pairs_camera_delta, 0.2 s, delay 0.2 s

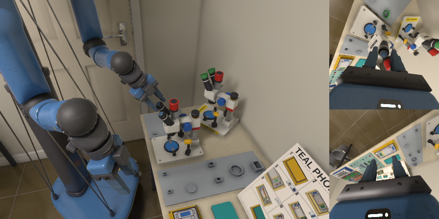R -98 181 563, 33 75 58, 14 -64 75, 44. L -26 -24 869, 52 59 62, 62 -76 19, 38. Base. Camera 801, -1 -76 -65

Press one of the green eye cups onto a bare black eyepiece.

R: position x=+0 y=+0 z=+0 | L: position x=-21 y=-34 z=-2 rotation rx=-1.5 ry=-2.6 rz=+0.3 grip=+11 | base forward=+0 left=+0 turn_left=+0.0
